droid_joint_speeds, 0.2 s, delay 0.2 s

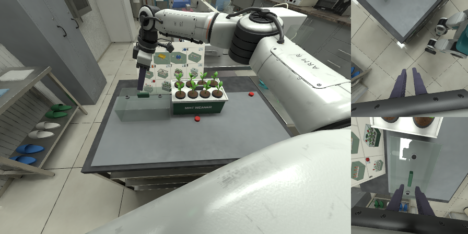R joints 98 16 -98 54 -69 73 -35, 632 -57 190, 12 32 -94, -94 34 0, 36. L joints 105 81 -72 123 111 -115 -10, 311 360 291, 0 0 -100, -84 -54 -1, 20. Torso joints 366. Base. Head -23 52. Camera 140 -29 528, 57 -24 -78, -39 -92 0

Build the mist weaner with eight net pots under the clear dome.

[-0.16, 0.01, -0.04, 0.05, -0.08, -0.17, 0.00, 0.77, 0.00, 0.00, 0.00, 0.00, 0.00, 0.00, 0.00, 0.85, 0.000, 0.000, 0.000, 0.00, 0.00, 0.00]
